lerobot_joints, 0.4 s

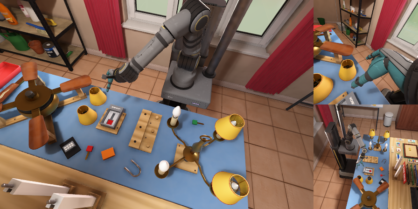R joints 5 13 -37 119 127 -49 -24, 286 -368 944, 27 -46 -85, -87 -50 0, 54, tips 13 -6 105, 13 85 105, 5 37 62. Torso joints 498. Base. Camera 704 -23 1511, -54 -10 -83, -27 96 6
{"j1.pos": 4.9, "j2.pos": 13.1, "j3.pos": -37.4, "j4.pos": 119.2, "j5.pos": 126.8, "j6.pos": -49.0, "j7.pos": -23.7, "grip.pos": 68, "thumb_x.pos": 12.9, "thumb_y.pos": -6.3, "thumb_z.pos": 104.5, "index_x.pos": 13.0, "index_y.pos": 84.7, "index_z.pos": 105.3, "middle_x.pos": 5.5, "middle_y.pos": 36.8, "middle_z.pos": 62.0, "t1.pos": 497.6, "forward.pos": 0.0, "left.pos": 0.0, "turn_left.pos": 0.0}

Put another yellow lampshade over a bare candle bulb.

{"j1.pos": 15.7, "j2.pos": 33.4, "j3.pos": -35.0, "j4.pos": 105.6, "j5.pos": 139.2, "j6.pos": -46.8, "j7.pos": -22.3, "grip.pos": 67, "thumb_x.pos": 13.0, "thumb_y.pos": -6.9, "thumb_z.pos": 104.5, "index_x.pos": 13.0, "index_y.pos": 84.5, "index_z.pos": 105.4, "middle_x.pos": 5.5, "middle_y.pos": 37.0, "middle_z.pos": 61.3, "t1.pos": 497.7, "forward.pos": -0.1, "left.pos": 0.1, "turn_left.pos": 0.0}
